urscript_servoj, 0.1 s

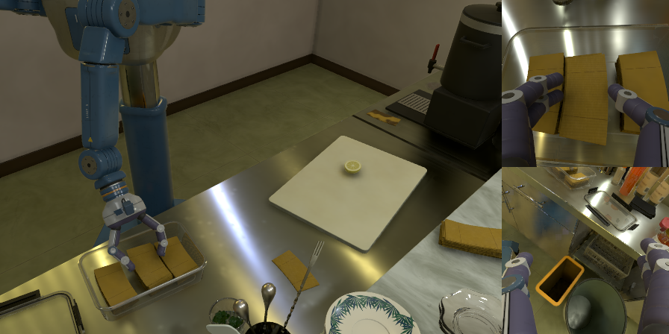R joints 111 37 67 49 -68 -68, 624 -322 166, 29 81 -52, 94 -12 33, 126, tips 0 -75 146, 12 74 147, -12 74 147. L joints 109 -18 87 -92 -32 -130, 648 227 59, 48 49 -73, 62 -78 -12, 54, tips 0 37 145, 12 -34 147, -12 -35 147. Torso joints 838. Camera 1290 490 816, -80 -5 -60, -9 100 4
servoj([1.9414, 0.6453, 1.1697, 0.8530, -1.1831, -1.1793]) # right
rq_move(0) # right
set_thumb([0.000, -0.075, 0.146]) # right
set_index([0.012, 0.074, 0.147]) # right
set_middle([-0.012, 0.074, 0.147]) # right
servoj([1.9077, -0.3083, 1.5178, -1.6070, -0.5629, -2.2736]) # left
rq_move(146) # left
set_thumb([0.000, 0.037, 0.145]) # left
set_index([0.012, -0.034, 0.147]) # left
set_middle([-0.012, -0.035, 0.147]) # left
set_torso([0.838])

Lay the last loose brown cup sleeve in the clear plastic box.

servoj([1.9154, -0.3059, 1.5267, -1.6164, -0.5572, -2.2736]) # left
rq_move(133) # left
set_thumb([0.000, 0.041, 0.145]) # left
set_index([0.012, -0.039, 0.147]) # left
set_middle([-0.012, -0.039, 0.147]) # left
